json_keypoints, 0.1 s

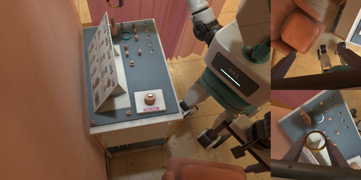R 301 -618 1073, 0 -1 -100, -40 92 -1, 64. L 395 194 1077, 0 0 -100, 0 -100 0, 128. Base. Camera 709 115 1742, -26 -37 -89, -80 60 -1
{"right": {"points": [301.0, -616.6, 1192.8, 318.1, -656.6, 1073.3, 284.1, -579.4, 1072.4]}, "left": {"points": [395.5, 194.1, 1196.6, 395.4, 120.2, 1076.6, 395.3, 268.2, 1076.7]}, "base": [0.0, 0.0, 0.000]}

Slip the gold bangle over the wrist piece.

{"right": {"points": [299.6, -559.3, 1201.1, 320.6, -588.2, 1081.1, 278.5, -530.0, 1081.2]}, "left": {"points": [395.3, 194.1, 1196.4, 395.4, 120.1, 1076.4, 395.3, 268.1, 1076.4]}, "base": [-0.1, 0.0, 0.000]}
